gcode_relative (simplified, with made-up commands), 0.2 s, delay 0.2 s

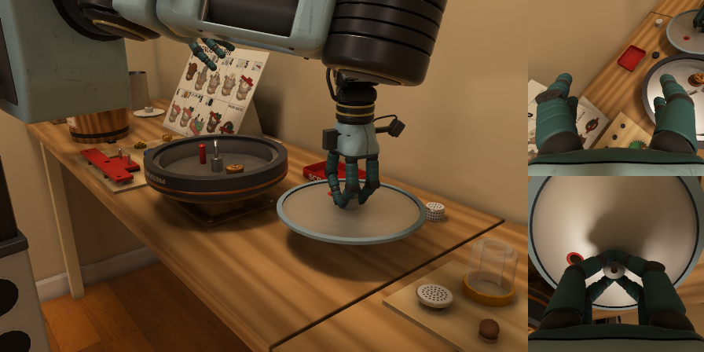R 398 -297 885, 0 0 -100, -38 -93 0, 0, tips 19 -6 129, 19 3 130, -19 4 131, -19 -8 131. L 486 141 1093, 53 -57 -63, -82 -52 -22, 112, tips 19 66 131, 19 -66 131, -19 -66 131, -19 66 131. Base. Camera -185 -729 1202, 62 69 -36, 74 -67 -2

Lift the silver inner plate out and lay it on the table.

T1 G91 G1 X-0.4 Y0.0 Z-13.7
